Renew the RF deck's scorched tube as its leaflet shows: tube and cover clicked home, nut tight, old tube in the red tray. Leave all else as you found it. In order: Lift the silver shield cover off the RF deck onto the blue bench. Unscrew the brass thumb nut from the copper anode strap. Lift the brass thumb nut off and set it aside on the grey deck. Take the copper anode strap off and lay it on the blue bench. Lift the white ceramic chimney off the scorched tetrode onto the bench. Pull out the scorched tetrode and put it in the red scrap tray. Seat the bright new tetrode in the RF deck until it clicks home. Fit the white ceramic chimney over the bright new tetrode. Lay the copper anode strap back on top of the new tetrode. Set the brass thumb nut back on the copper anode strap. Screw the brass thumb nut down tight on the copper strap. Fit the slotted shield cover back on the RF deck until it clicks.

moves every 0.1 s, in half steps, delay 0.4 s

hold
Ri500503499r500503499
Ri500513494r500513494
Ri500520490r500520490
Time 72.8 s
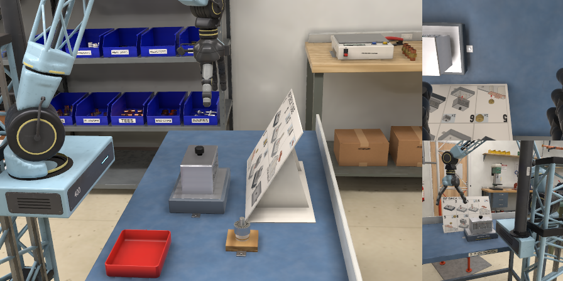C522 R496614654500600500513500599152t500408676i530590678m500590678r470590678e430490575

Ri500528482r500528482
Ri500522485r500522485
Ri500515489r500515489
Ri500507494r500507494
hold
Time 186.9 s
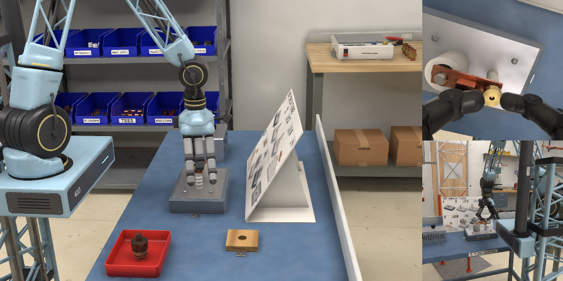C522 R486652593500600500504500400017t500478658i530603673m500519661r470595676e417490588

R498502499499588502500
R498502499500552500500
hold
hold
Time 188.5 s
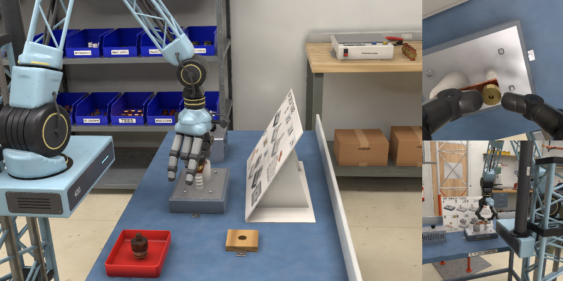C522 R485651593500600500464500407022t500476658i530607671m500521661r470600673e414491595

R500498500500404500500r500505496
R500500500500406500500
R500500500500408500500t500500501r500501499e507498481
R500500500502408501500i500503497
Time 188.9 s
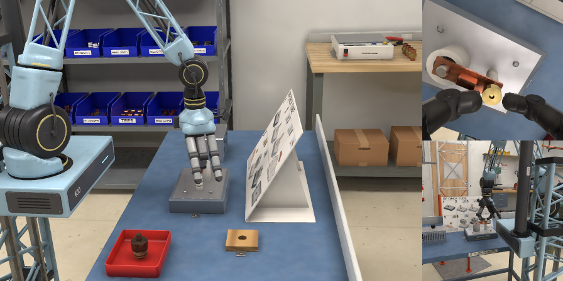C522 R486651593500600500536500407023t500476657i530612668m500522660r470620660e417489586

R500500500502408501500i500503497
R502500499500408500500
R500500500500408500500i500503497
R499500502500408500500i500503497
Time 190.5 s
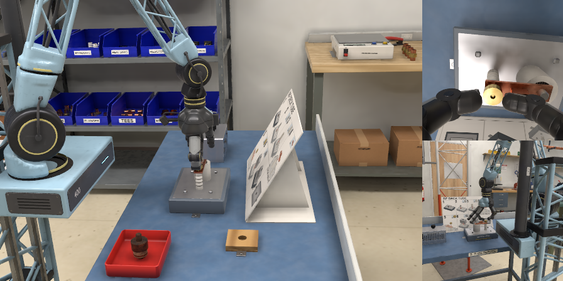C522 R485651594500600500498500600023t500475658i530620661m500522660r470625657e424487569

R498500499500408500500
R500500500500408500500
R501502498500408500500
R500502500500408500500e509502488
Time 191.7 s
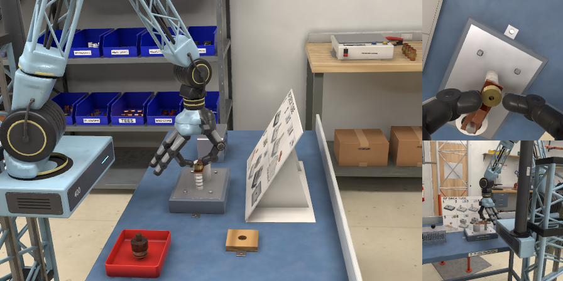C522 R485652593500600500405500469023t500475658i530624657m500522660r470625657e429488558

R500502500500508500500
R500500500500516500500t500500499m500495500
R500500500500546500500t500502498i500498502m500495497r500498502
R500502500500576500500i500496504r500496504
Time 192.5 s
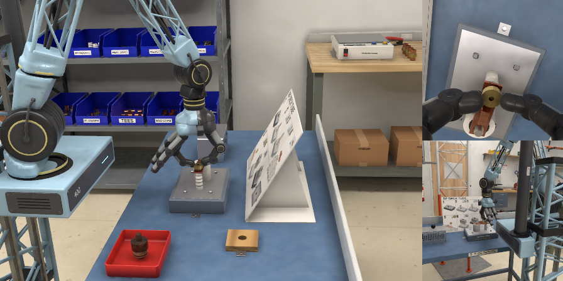C522 R485652593500600500400500495017t500478658i530624658m500518660r470624658e429488559

R501500502500592500500t500504498i500496503m500493497r500503497
R502500501500592500500t500505498i500495504m500492497
R502502501500592500500i500499500m500491496r500503497
R502502501500592500500t500506498m500490496r500504497
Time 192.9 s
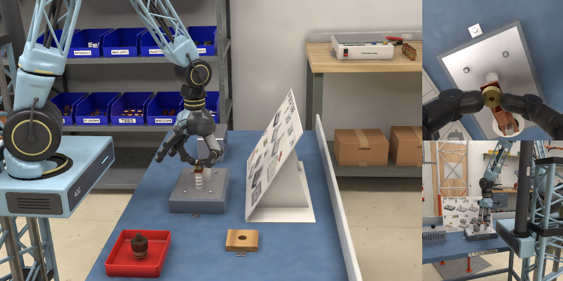C522 R485652593500600500420500560017t500478658i530619661m500518659r470615665e427487563

R502502501498592499500t500506497i500506495m500489495r500504497
R502502501498592499500t500507497
R502502499500592500500i500505496m500488494r500502498
R502502499500594500500t500508496m500487494r500501499e491502525
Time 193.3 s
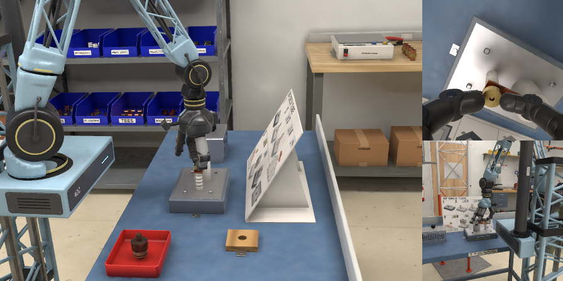C522 R485652594500600500476500597016t500478658i530611668m500518660r470613667e426487567

R502502499500592500500
R502502499500592500500t500509496i500504497m500486493r500502499
R501502498500592500500
R501502498498592499500t500510495i500503498m500484492r500502499
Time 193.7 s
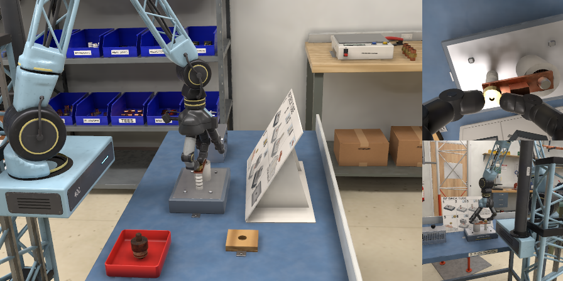C522 R485652594500600500544500590016t500479658i530612668m500518660r470615665e424487570

R501502496498592499500
R501502496500594500500m500483491r500499501
R499502496500594500500t500511494m500482491e493502527
R499502498500594500500i500499500m500482490r500499500
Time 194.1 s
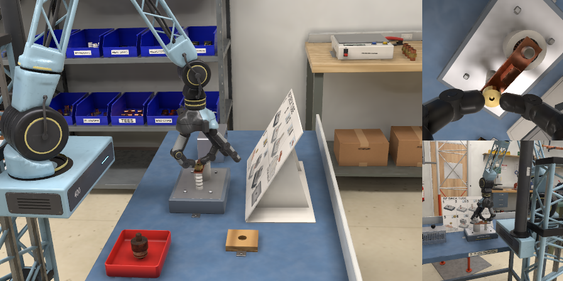C522 R486652594500600500591500541016t500479658i530612667m500518660r470615665e422488575

R499502498498596499500
R499502498498596499500t500512493i500499501m500480489r500499501
R499502498498596499500t500513493i500494504r500494504
R499502498500598500500m500479488
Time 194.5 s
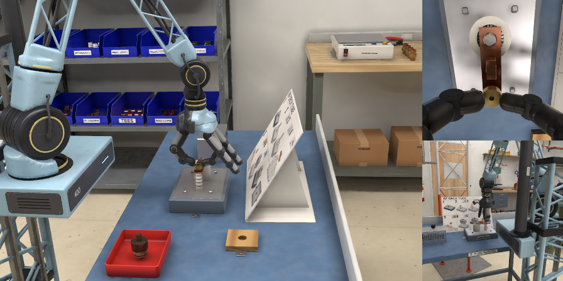C522 R486652594500600500596500473016t500479658i530614666m500518660r470614666e421488579

R497502497500598500500t500514492i500496502m500478487r500497502
R496502499500596500500i500497502r500497501e485510539
R496502499498596501500t500515491i500496502m500477486r500497502
R496502499498598501500i500495503
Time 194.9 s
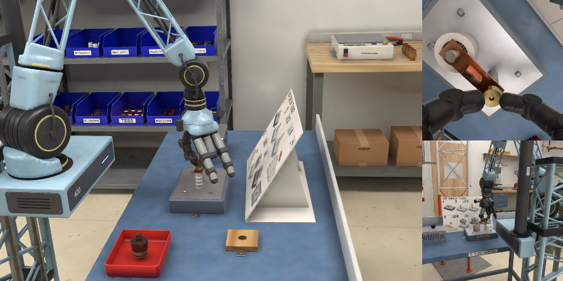C522 R486652593500600500554500416016t500479658i530611668m500518660r470610669e419489585

R496502499500600500500m500476485r500495503
R496502501500600500500t500516491i500496502m500475485r500497501
R498502501498600501500
R498502501498586501500t500517490i500496502m500474484r500497501
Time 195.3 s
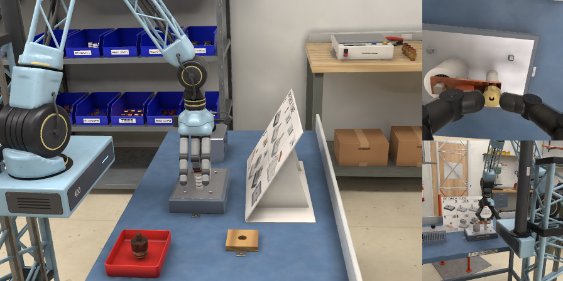C522 R486652593500600500484500401016t500479658i530605671m500518660r470606671e416491593

R498502501500548500500i500496502m500473483r500495502
Rt500517489i500496502m500473482r500494503
hold
Ri500497501r500497502
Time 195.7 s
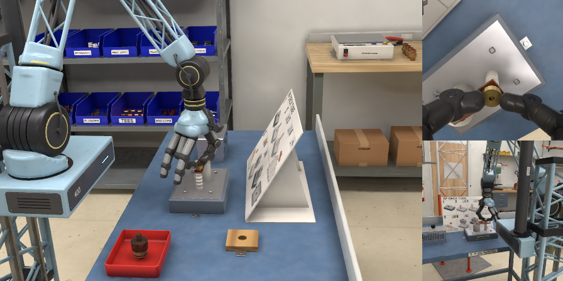C522 R486652593500600500422500438016t500479658i530601674m500518660r470602673e412493602

Rt500511494i500499500m500483491r500499500
R498500501499494502500t500502499i500501500m500497499r500501499
R498498501499490502500t500499500i500502499m500501500r500502499
R498496501500488500500
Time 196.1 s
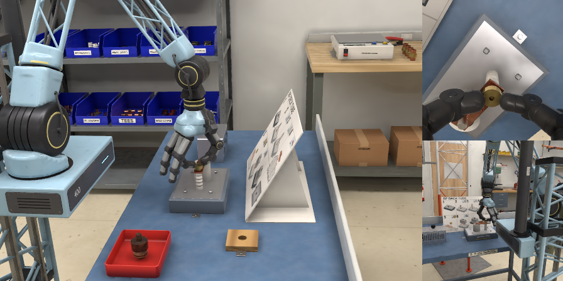C522 R486652593501600500414501449016t500479658i530597676m500518660r470596676e411495605

R500496500500474500500t500498500m500502500
R501498498500440500500t500498500m500502500
R501500498500410500500t500496500m500503500
R501500498500398500500t500498500i500513493r500513493
R500498500500398500500i500517490r500518489e515488461
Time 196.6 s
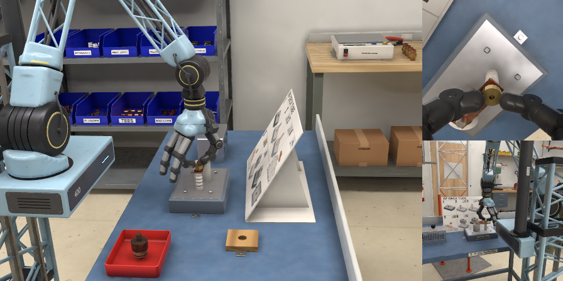C522 R485652593500600500417500445017t500478658i530597675m500518660r470598675e411494604

R502498501500400500500i500516490r500518489
R500500500502402501500i500516489r500515489
R500500500502404501500t500501500i500512491r500510492
R500500500500404500500r500507494
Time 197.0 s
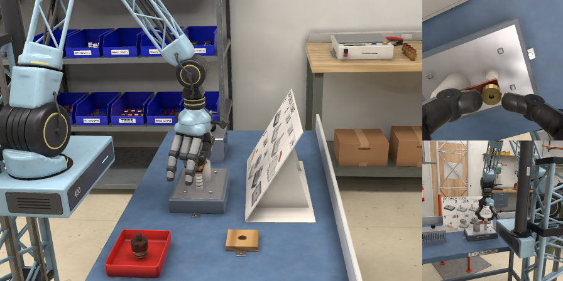C522 R485652593500600500461500408022t500475658i530600674m500521660r470600674e414491596

R500498500500404500500i500504497
R502498501502404501500
R502500499502404501500
R500500500500406500500i500502498e507498481
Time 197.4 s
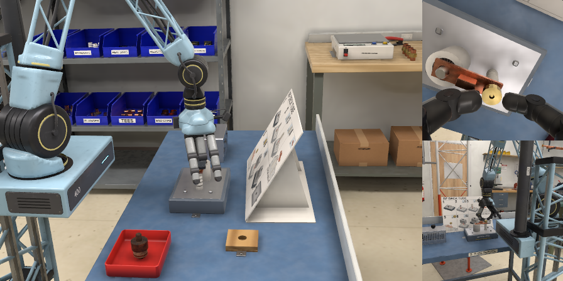C522 R486652593500600500533500406023t500475658i530621661m500522660r470621661e417489588

R498500499500408500500i500502498
R498500499500408500500
R501500498500408500500
R500500500500408500500i500503497
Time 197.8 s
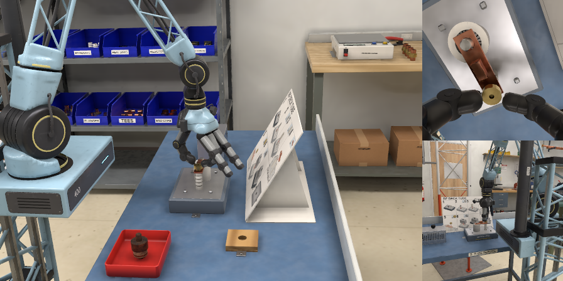C522 R486651593500600500587500451022t500476658i530623659m500522660r470625657e420488581

R499500502502408501500
R500500500501408502500
R500500500500408500500
R499500502500408500500
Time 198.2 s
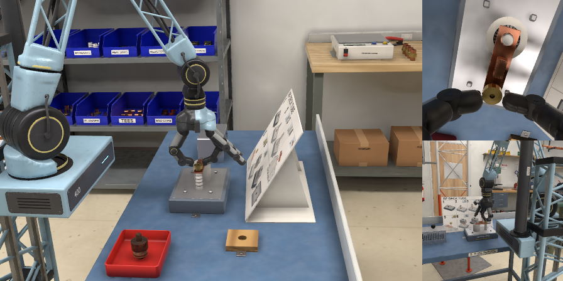C522 R486651593500600500598500518022t500476658i530623659m500522660r470625657e421488577

R500498500500408500500e503500488
R501498498500408500500
R498500499500408500500
R498500499500408500500
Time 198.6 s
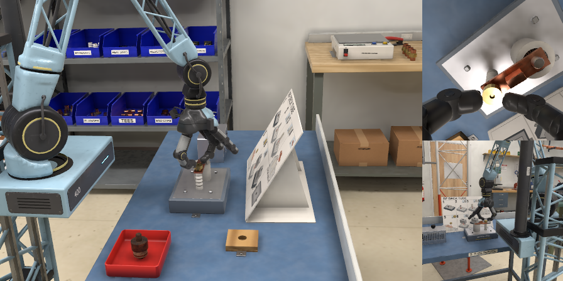C522 R486652594500600500564500577022t500476658i530623659m500522660r470625657e423487572

R500500500500408500500
R500500500500408500500
R500500500502408501500
R501500498501408502500
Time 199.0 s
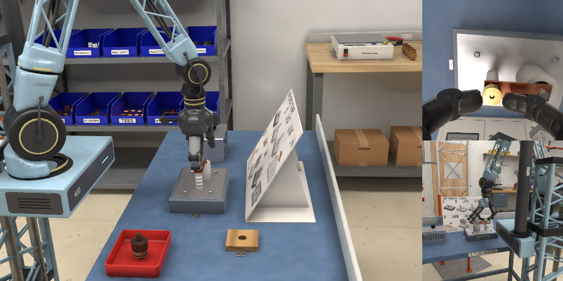C522 R485651594500600500500500600022t500476658i530622659m500522660r470625657e424487569

R501500498500408500500
R500502500500408500500
R498502499500408500500e507502489
R501502498500408500500
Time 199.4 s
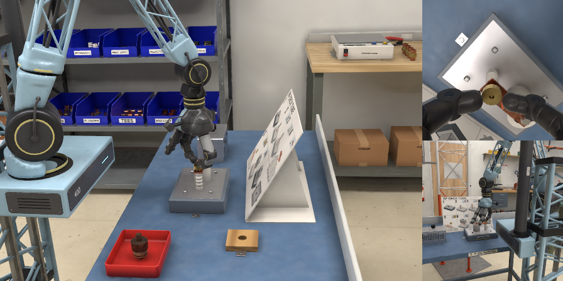C522 R485651594500600500436500577022t500476658i530622659m500522660r470625657e426487565

R500502500500408500500
R501502498500428500500
R500502500500466500500
hold
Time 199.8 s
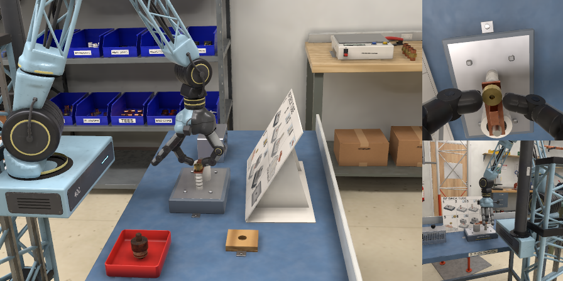C522 R485652593500600500402500518022t500476658i530622659m500522660r470625657e428487561

hold
hold
R501500498502504501500t500504500i500502498m500496500
R501500498500506500500t500505500m500495500
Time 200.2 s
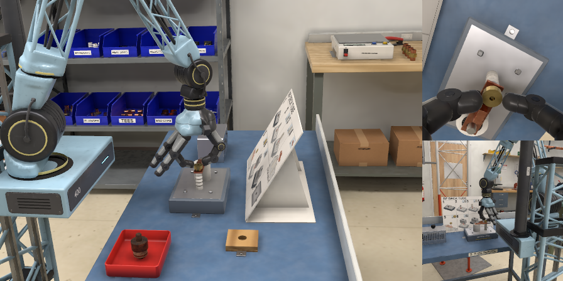C522 R485652593500600500405500469022t500476658i530622659m500522660r470625657e429488559

R500500500500508500500m500495500
R498500501500516500500t500500499m500499499
R498502499500546500500t500502498i500502498m500494497r500498501
R498502499500576500500t500503498i500501499r500497502
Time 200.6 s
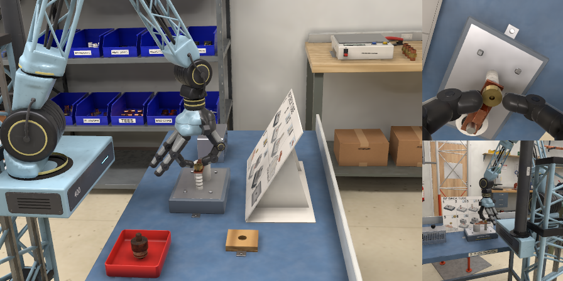C522 R485652593500600500405500470021t500477658i530622659m500521660r470625657e429488559

R499500502500590500500t500504498i500500499r500496503
R499500502500594500500i500500499r500496504
R500500500500592500500i500501499
R502500501500592500500r500496503e491500525
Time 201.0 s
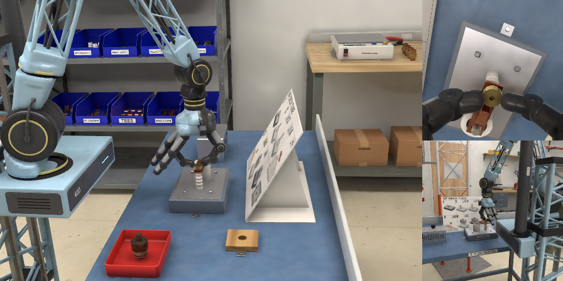C522 R485652593500600500401500487018t500478658i530621660m500519660r470624658e429488560

R502500501500592500500r500499500
R501500502500592500500t500504498i500503497m500493497r500501499
R502500501500592500500t500505498m500492497r500498501
R502500501498592499500
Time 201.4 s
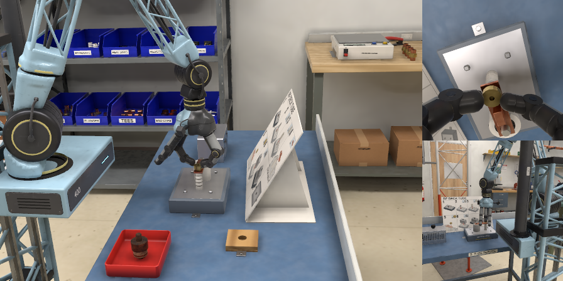C522 R485652593500600500415500552018t500478658i530616664m500519660r470620661e427487563

R502500501498594499500t500506497i500503497m500491496r500495504
R502500501500594500500
R502500499500592500500t500507496i500504497m500489495r500497502
R502500499500592500500
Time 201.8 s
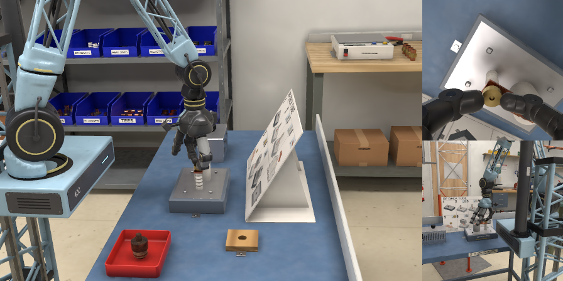C522 R485652594500600500468500595018t500478658i530615665m500519660r470619662e425487568

R502500499500592500500t500508496i500504497m500488494r500497502e491502525
R502500499500592500500
R501500498498592499500t500509495i500499500m500486493r500498502
R501500498498592499500
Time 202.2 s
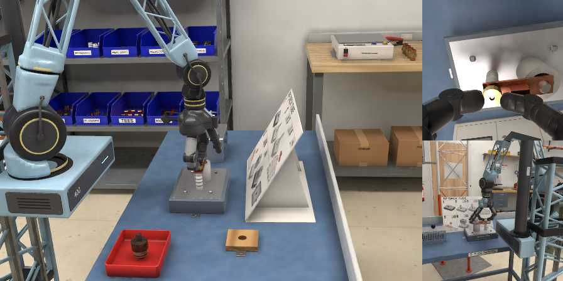C522 R485652594500600500536500593018t500478658i530613666m500519660r470614666e424488571

R501500498500592500500t500510494m500485492r500497502
R501500498500592500500
R501500498500594500500t500511494i500504497m500483491
R501500498500596500500i500504497r500498501
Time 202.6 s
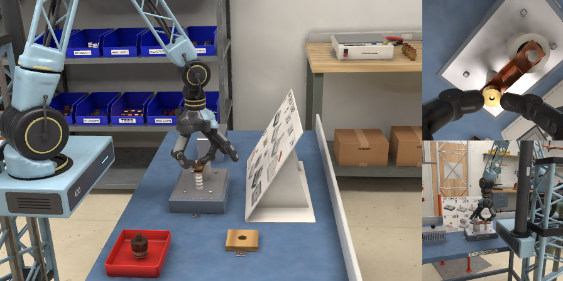C522 R486652594500600500587500549018t500478659i530617664m500519660r470611667e422488576

R499500498500596500500t500512493m500482490r500498501e487504532
R499500498498596499500
R499500498498596499500i500503498m500481489r500498501
R499500498500596500500
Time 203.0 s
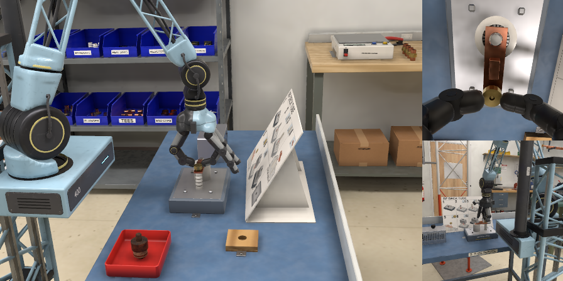C522 R486652594500600500598500481018t500478659i530610669m500519660r470608669e421488580

R499500498500596500500t500514492i500502499m500479488r500497502
R498500499498598499500
R496500499498600499500i500499501m500478487r500497502
R498502499498602501500
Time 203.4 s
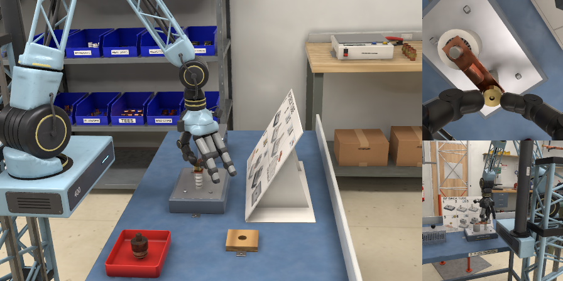C522 R486652593500600500561500421017t500478659i530611668m500519660r470606670e418489587

R498502499498602501500t500515491m500476485r500497501e483518555
R498502499498602499500
R498502499498602499500t500516490i500499500m500475484r500497501
R498502499498582501500
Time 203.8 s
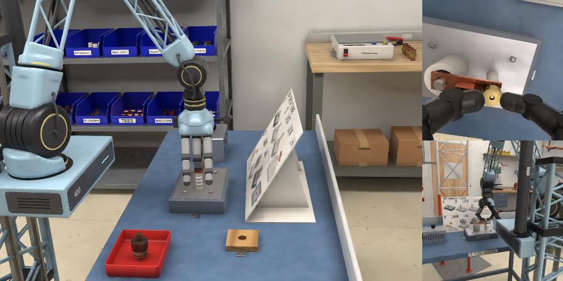C522 R486652593500600501492501400017t500478659i530613667m500519661r470603672e415491593

R498502501499542502500t500517489m500474483r500498501
Ri500502498m500473482r500498501
Rm500472482r500497502
R498500499498498499500
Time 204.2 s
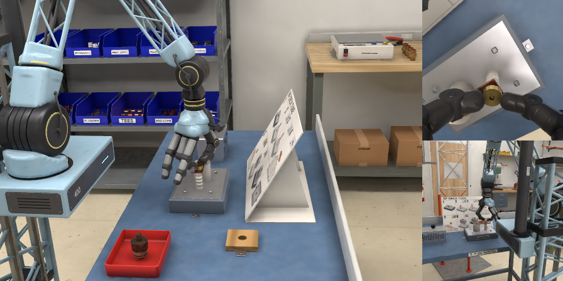C522 R486652593501600501425501433017t500478659i530610669m500519661r470600674e412494603

Rt500518489i500505497r500497501
hold
R498500499499496502500t500510494i500502499m500483491r500499500
R498500499499494502500t500501499i500498501m500498499r500502500
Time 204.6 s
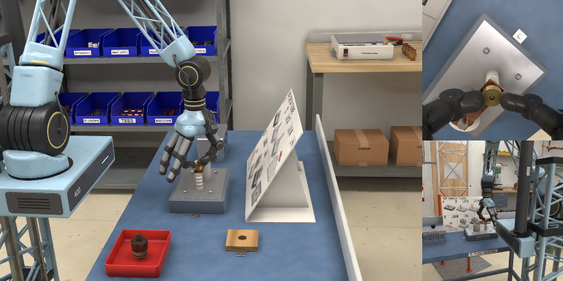C522 R486652593500600501414500449017t500478659i530604673m500519661r470598675e411496606

R498498499500492500500t500499500m500501500
R498496499500490500500t500499500r500501500
R500496500500470500500t500499500m500502500
R500498500500434500500t500498500m500502500
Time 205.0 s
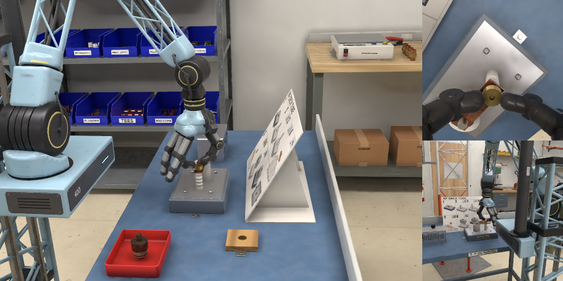C522 R486652593500600500414500448017t500478659i530607671m500519661r470595676e411496607

R500500500500408500500i500506496m500503500r500509495e514484456
R501500498500400500500t500498499i500514491m500502499r500517490
R502500501502398501500t500499499i500513491r500518489
R501498498502400501500t500500499i500513490r500516489
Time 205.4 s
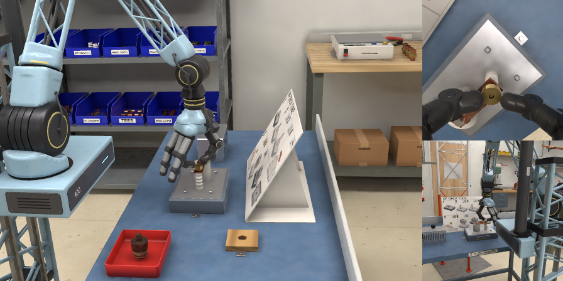C522 R485652593500600500421500439019t500477659i530604673m500520661r470597676e411495605

R501498498500402500500i500509492r500513490
R500500500500404500500i500506495
R501500502502404501500r500506495
R502500501502404501500i500504497e511494474
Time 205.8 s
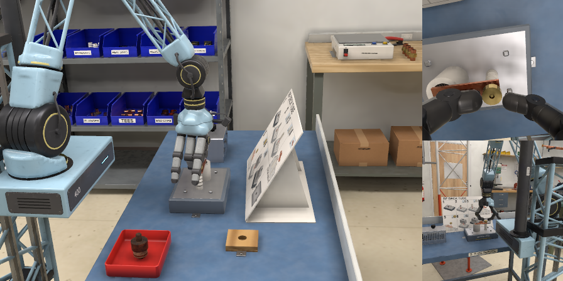C522 R485652593500600500480500402023t500475658i530614666m500522660r470611668e414491595

R500498500500404500500i500504496
R500500500500404500500i500502498
R501500498500404500500
R501500498502404501500i500501499
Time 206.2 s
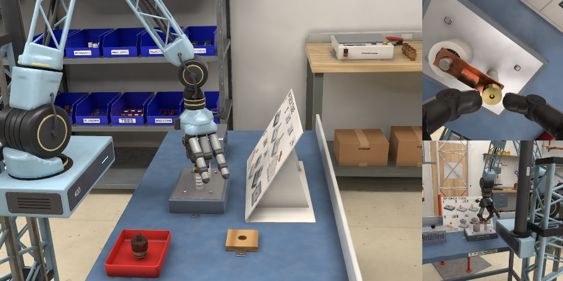C522 R486652593500600500551500414023t500476658i530621660m500522660r470623658e417489587

R499498502502406501500
R500498500500408500500
R500500500500408500500
R499500502500408500500
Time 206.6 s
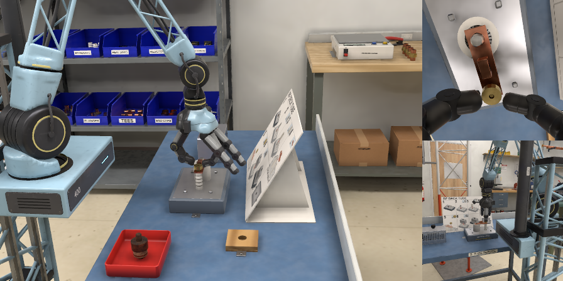C522 R486652593500600500595500469023t500476658i530624657m500522660r470624657e420488581

R500500500500408500500
R498500499500408500500e506500487
R498500499499408502500
R500500500499408502500
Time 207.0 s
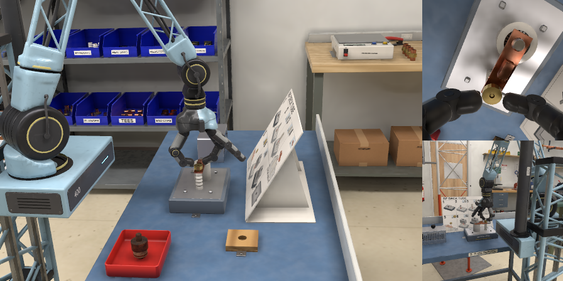C522 R486652594500600500592500538023t500476658i530625657m500522660r470624657e422488576

R501500498502408501500
R501500498502408501500
R500498500500408500500
R500500500500408500500
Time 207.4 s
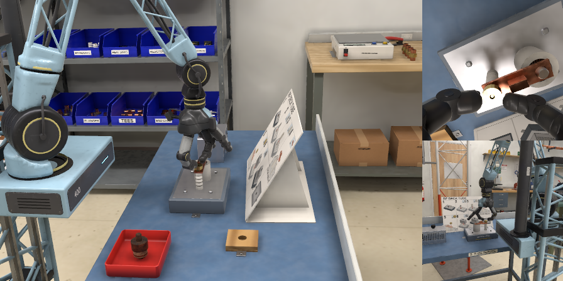C522 R485652594500600500546500589023t500476658i530625657m500522660r470624657e423487573

R498500499500408500500
R498500499500408500500
R500500500502408501500e504500486
R500500500502408501500
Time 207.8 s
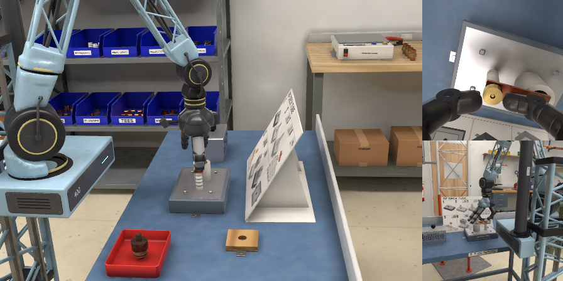C522 R486652594500600500479500598023t500476658i530625657m500522660r470624657e425487568

R500500500500408500500
R501502498500408500500
R501504498500408500500
R501504498500410500500
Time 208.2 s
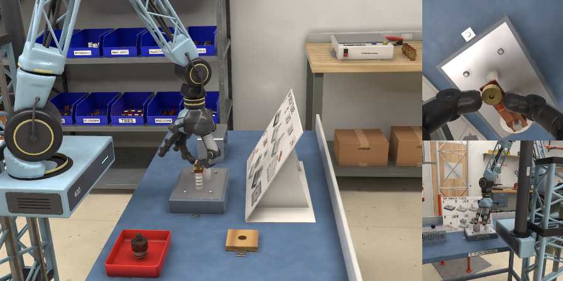C522 R485652594500600500421500562023t500476658i530625657m500522660r470624657e426487565

R498502499500436500500
R500500500500472500500
hold
hold
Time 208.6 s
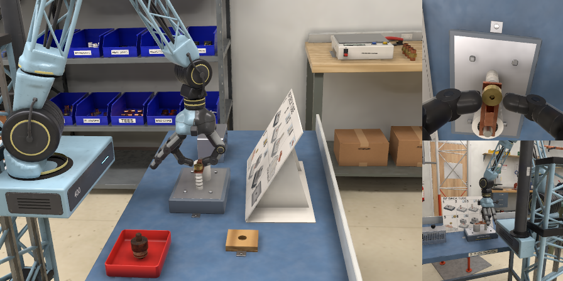C522 R485652593500600500400500497023t500476658i530625657m500522660r470624657e428488561

R498500499500504500500m500499500
R498500499500508500500t500504500m500496500
R500500500500510500500t500505500m500495500
R500500500500516500500m500495500
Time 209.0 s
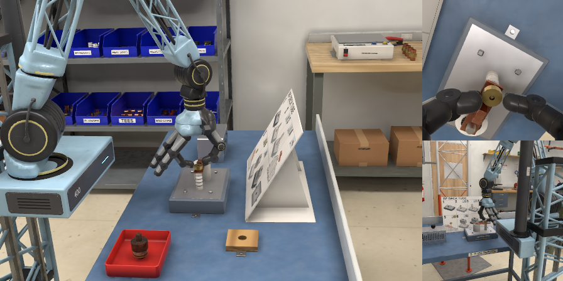C522 R485652593500600500405500468023t500476658i530625657m500522660r470624657e429488559

R500500500500546500500t500499500m500495500
R500500500500578500500t500503498i500499501m500493497r500499501
R500500500500592500500t500512493i500494505m500481488r500495504
R501500502500592500500t500511494i500493506m500482489r500493506e491498525
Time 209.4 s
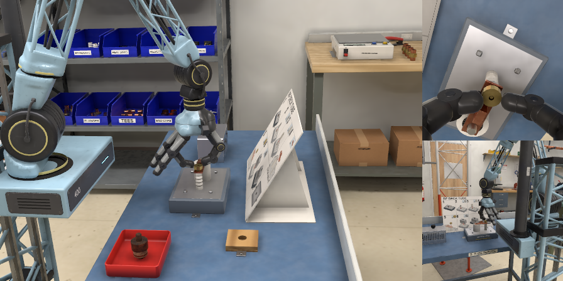C522 R485652593500600500404500473018t500477658i530625657m500519660r470624657e429488559

R502500501500590500500t500513493i500492506m500480488r500493506
R502500501500590500500t500514493i500492506m500479487r500492506
R502500501500592500500i500492506m500478487r500493505
R502500501500592500500i500492505m500477486
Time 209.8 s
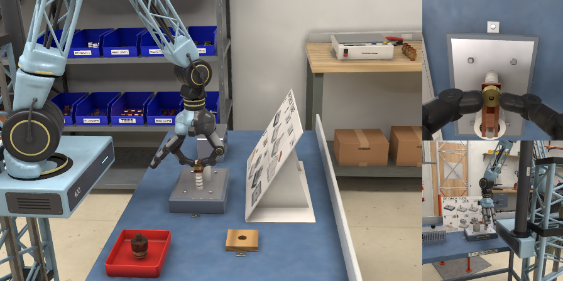C522 R485652593500600500402500521016t500478658i530623658m500518660r470623658e428488562

R502500501500594500500t500514492i500492505m500476485r500494504
R502500501500594500500t500515492i500494504m500475485r500494504
R502500501500594500500
R502500499498594499500t500516491i500497502m500474484r500496502e491500525
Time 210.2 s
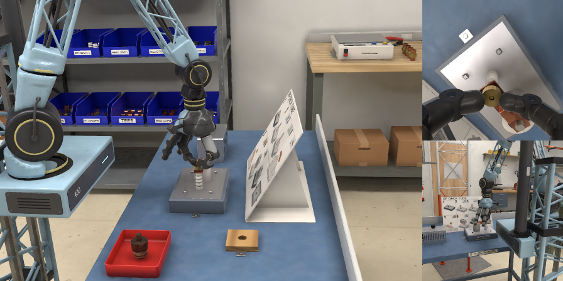C522 R485652594500600500437500578016t500479658i530614666m500518661r470614666e426487566

R502500499498594499500
R502502499500594500500t500516490i500497501m500473482r500497502
R502502499500594500500t500517489i500497501m500472481r500496502
R502502499500596500500
